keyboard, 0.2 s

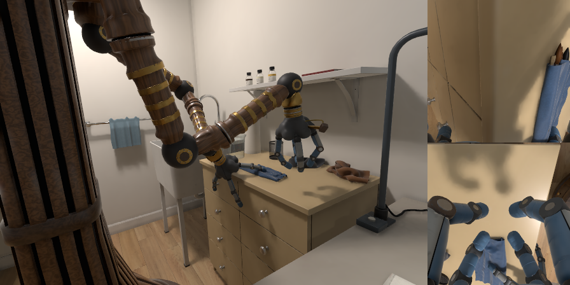R 296 239 758, 15 99 9, -96 12 27, 48, tips 0 -34 178, 34 0 179, 0 34 178, -34 0 179. L 101 396 1025, 49 75 43, 5 -52 85, 195, tips 0 137 159, 138 0 162, 0 -138 162, -139 0 161. Base. Camera 494, -1 18 98, 100 7 0

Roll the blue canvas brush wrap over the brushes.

L> a5 s4
